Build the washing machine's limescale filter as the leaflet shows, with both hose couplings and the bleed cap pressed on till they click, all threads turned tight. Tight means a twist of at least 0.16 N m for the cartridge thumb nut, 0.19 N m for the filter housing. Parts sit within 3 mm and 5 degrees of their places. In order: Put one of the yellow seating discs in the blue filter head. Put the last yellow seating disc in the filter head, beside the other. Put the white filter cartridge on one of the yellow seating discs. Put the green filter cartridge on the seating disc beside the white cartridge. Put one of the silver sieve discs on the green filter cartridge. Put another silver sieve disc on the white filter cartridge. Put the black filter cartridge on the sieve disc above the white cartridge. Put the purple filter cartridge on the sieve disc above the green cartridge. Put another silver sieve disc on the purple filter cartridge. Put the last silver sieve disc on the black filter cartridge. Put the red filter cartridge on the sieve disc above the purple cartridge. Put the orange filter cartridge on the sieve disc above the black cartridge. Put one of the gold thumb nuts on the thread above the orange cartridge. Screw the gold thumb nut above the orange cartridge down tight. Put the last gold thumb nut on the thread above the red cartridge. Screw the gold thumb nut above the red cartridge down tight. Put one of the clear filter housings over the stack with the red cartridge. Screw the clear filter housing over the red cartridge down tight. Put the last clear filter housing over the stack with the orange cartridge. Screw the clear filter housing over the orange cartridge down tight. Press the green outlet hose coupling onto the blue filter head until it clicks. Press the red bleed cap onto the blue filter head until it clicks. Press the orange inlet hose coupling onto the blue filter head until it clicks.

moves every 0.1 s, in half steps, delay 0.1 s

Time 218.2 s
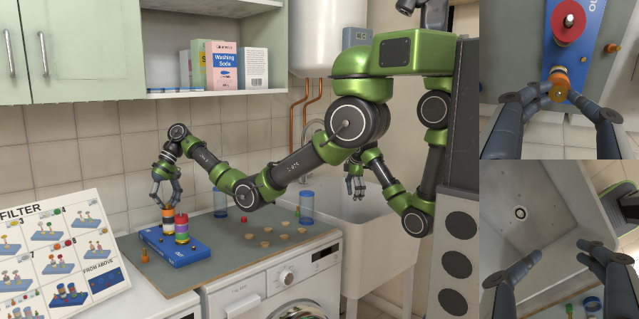C512 R620615604500600500514500401052t500465645i512534647m488534646e655615529 L439598540500600500418500443018t500519644i512482646m488484645e514579500

L504510499500580502500
L502510500500582500500
L502510500500584500500
L502510500500584500500
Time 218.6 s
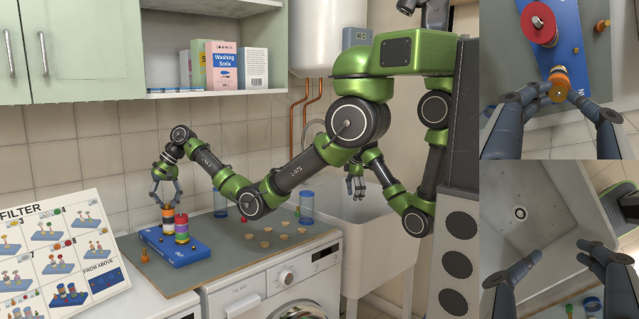C512 R620615604500600500514500401052t500465645i512534647m488534646e655615529 L439599540500600500402500481018t500518644i512482646m488485645e516584497

L502508498500584500500
L502506498500580500500
L502500498500560500500t500467482i500528487m500523490
L502494498
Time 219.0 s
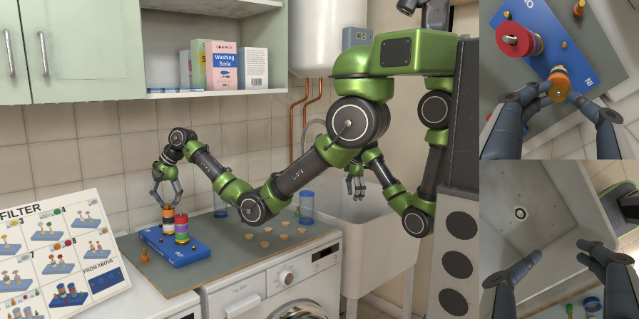C512 R620615604500600500514500401052t500465645i512534647m488534646e655615529 L439599540501600500402501522017t500518644i512482646m488485645e517587493

hold
L500494498
hold
hold
